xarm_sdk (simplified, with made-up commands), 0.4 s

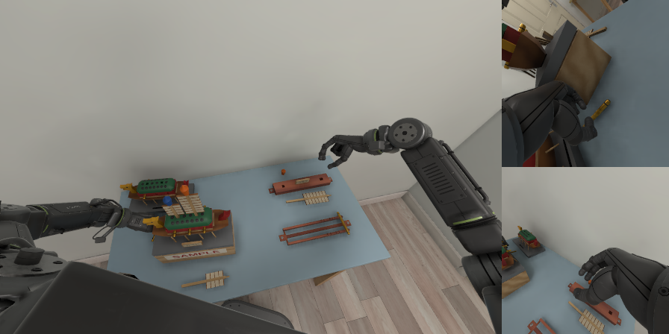R 550 -99 326, -32 38 -87, 77 64 0, 22, tips 13 22 104, 20 57 106, 5 57 105, -8 33 56, -18 33 50. L 316 450 28, 24 2 -97, -9 100 0, 8, tips 15 -24 91, 15 -54 92, 5 -37 63, -8 -34 56, -18 -33 50. Base. Head 15 52. Camera 126 20 789, 59 15 -79, 25 -97 0
right.set_servo_cartesian([550.3, -98.6, 325.8, -179.7, -29.9, 129.5])
right.set_gripper_position(232)
right.move_thumb(12.8, 22.0, 104.2)
right.move_index(20.4, 56.8, 105.7)
right.move_middle(4.8, 56.5, 105.0)
right.move_ring(-8.2, 33.5, 55.7)
right.move_little(-17.6, 32.5, 50.2)
left.set_servo_cartesian([316.4, 450.2, 27.9, -180.0, 14.0, -174.9])
left.set_gripper_position(89)
left.move_thumb(15.0, -24.3, 90.8)
left.move_index(14.9, -54.2, 91.9)
left.move_middle(5.4, -36.6, 62.7)
left.move_ring(-8.2, -33.7, 55.7)
left.move_little(-17.9, -32.9, 49.7)
base.move(0.0, 0.0, 0.0)
head.move(14.5, 52.1)

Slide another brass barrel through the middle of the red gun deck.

right.set_servo_cartesian([550.3, -98.7, 325.8, -179.7, -29.8, 129.5])
right.set_gripper_position(231)
right.move_thumb(12.6, 22.2, 104.2)
right.move_index(20.3, 57.5, 105.7)
right.move_ring(-8.3, 33.4, 55.6)
right.move_little(-17.8, 33.0, 49.8)
left.set_servo_cartesian([320.3, 447.5, 10.9, -180.1, 14.0, -174.9])
left.set_gripper_position(90)
left.move_thumb(15.1, -24.3, 90.8)
left.move_index(14.9, -54.3, 92.0)
left.move_middle(5.4, -36.6, 62.8)
left.move_ring(-8.2, -33.7, 55.8)
left.move_little(-17.7, -32.9, 49.3)
base.move(0.0, 0.1, 0.0)
